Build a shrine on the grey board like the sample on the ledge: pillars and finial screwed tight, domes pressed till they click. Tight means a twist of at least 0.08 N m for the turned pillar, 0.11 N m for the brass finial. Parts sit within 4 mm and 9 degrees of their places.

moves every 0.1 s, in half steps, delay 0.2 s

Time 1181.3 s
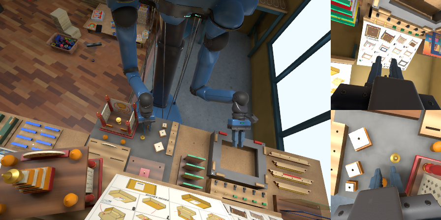C562 R506742341507593463402500482020e475716433 L617691307503550414600500504021e583716407

B464521500
B461523500
B461524500
B464522500
B470518500
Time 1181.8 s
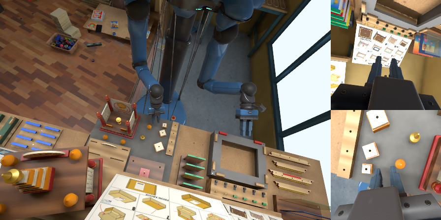C562 R521741357507592463402500482020e488716446 L632691323503550413600500504021e596716420

B479512500
B489506500
hold
hold
hold
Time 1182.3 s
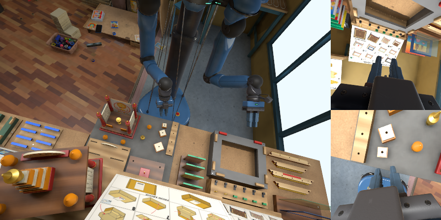C562 R531741368506592462402500482020e499716458 L642691334503550413600501503021e607716432

hold
hold
hold
hold
hold
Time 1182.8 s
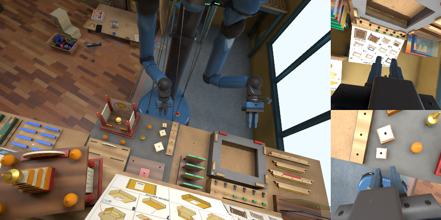C562 R530742367507593463402500482020e499716458 L641691333503550413600500504021e607716432

hold
R499500498
R499496491500502500500
R496492479497504499500
R488488460496506501500
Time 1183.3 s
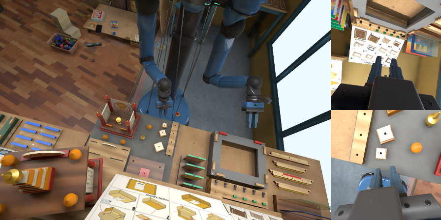C562 R530742366507593463402500483020e499716458 L641691333503550413600500504021e607716432

R482484440494508499500
R477480419494512499500
R472476408493514500500
R473474405490514499500
R473476405490514499500
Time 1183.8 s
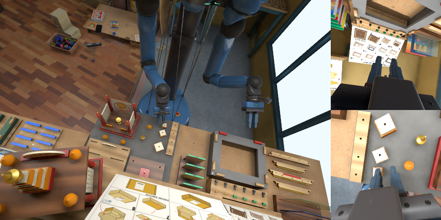C562 R526737351504591458400500491020e502715448 L641691333503550413600500504021e607716432

R473476405491514501500
R472476404491514501500
R472476404493514500500
R473476405493514500500
R473478405490514499500
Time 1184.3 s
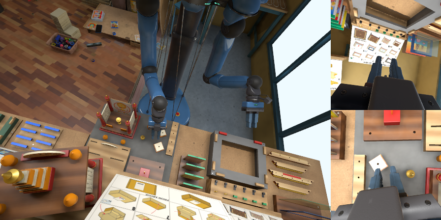C562 R518731324498587451400500504020e504709428 L641691333503550413600500504021e607716432

R473480405491512501500
R473482405491512501500
R476486410491510501500
R479494425494508502500
R484498441496506501500
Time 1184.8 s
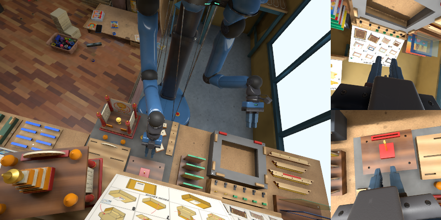C562 R510726300492584446401500515020e505698408 L641691333503550413600500504021e607716432

R492504462497504499500
R497508481
R498506494
hold
hold
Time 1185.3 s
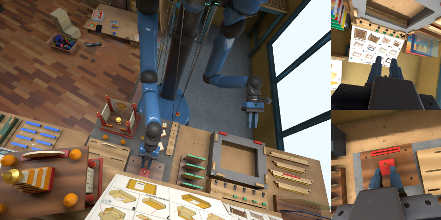C562 R506727286489582444402500520020e504688398 L641691333503550413600500504021e607716432

hold
R501506497
R500514493
R500524486
R498532479
R496534479
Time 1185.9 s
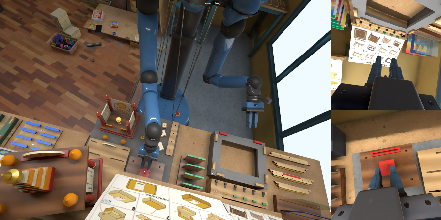C562 R506728285489582444402500520020e504688397 L641691333503550413600500504021e607716432

R496530479
R497522485
R497512492
hold
R500500500
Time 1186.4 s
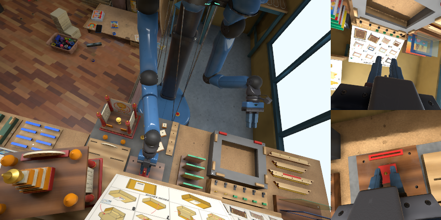C562 R506737279489582444402500520020e504682392 L641691333503550413600500504021e607716432

R500500500500500500479
hold
hold
R501500502
hold
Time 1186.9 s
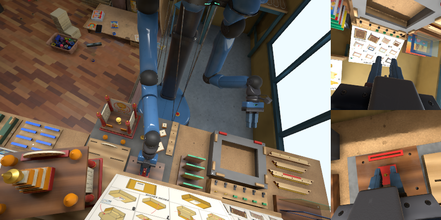C562 R505737279489582444402500520014e504681391 L641691333503550413600500504021e607716432

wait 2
R501496502
R501492502
R500486500
R499484498
R499486498
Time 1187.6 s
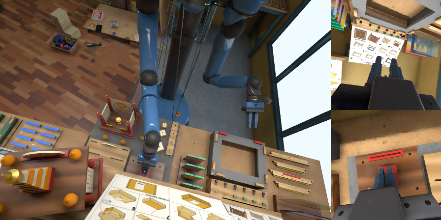C562 R505737279488582444402500520005e504681391 L641691333503550413600500504021e607716432

hold
R501494502498500501500
hold
hold
hold
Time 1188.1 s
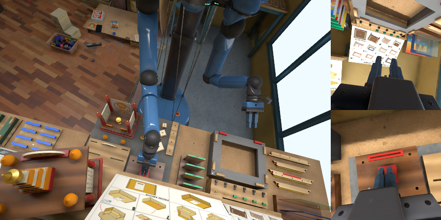C562 R505735279488582444402500520005e504681391 L641691333503550413600500504021e607716432

hold
R500494500
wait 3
R501492502 L501496502
R501482502e501488502 L501484502e500486500
R501468502e501470502 L499470503e498470501
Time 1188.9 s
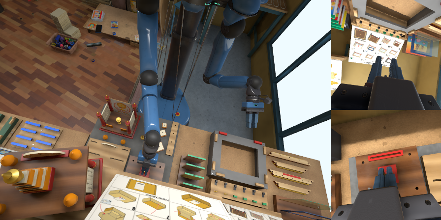C562 R505735279488582444402500520005e504681391 L641691333503550413600500504021e607716432

R499454503e500462500 L499458503e500460500
R499444503e499462503 L499448503e504458492
R499446503e500462500 L501448502e504458492
R501454502e500460500 L500456500e502458499
R500458500e500460500 L500458500e500458500
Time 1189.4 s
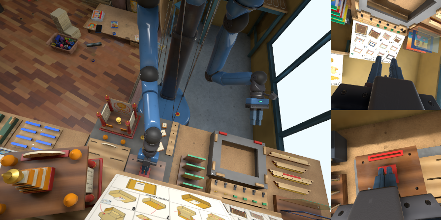C562 R505724279488582444402500520005e504674392 L641680333503550413600500504021e608708431

R500458500e500460500 L499460503e498460501
R501456502e500460500 L499460503e498460501
R501458502e500460500 L501460502e498460501
R499456503e500460500 L501460502e500460500
R499460503e500460500 L501462502e498460504
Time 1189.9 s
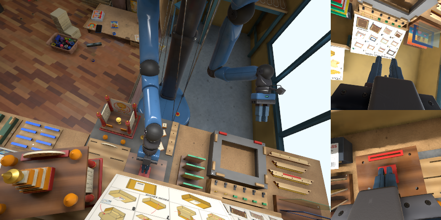C562 R506713279488582444402500520005e504662392 L641669333503550413600500504021e608697431

R501470502e500460500 L498472501e492460510
R500484500e500474500 L498486501e494478509
hold
hold
hold
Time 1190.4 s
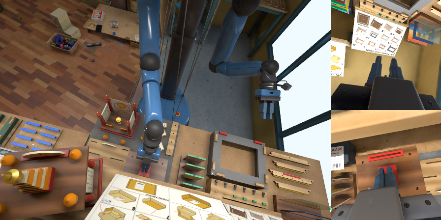C562 R505706279488582444402500520005e504652391 L641662333503550413600500503021e607687433

hold
R495488511
R487478521
R475464534
R466450549500502500500
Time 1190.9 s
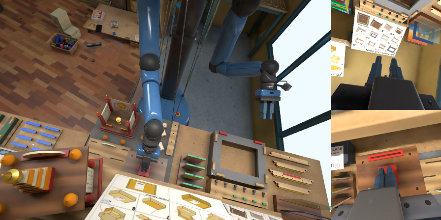C562 R505705280488582444402500520005e504653392 L641662333503550413600500504021e607687432

R457440562501502502500
R450436569
R450438572
R449442575501502502500
R448446580
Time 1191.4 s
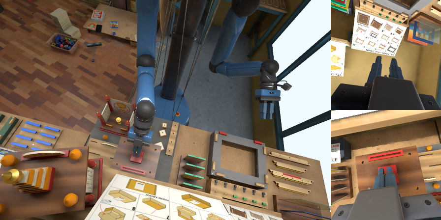C562 R495692294488583445402499521005e500665403 L641662333503550413600500503021e607687432

R448452585
R451462588498502501500
R450470591
R452480594500502500500
R453488596499502498500
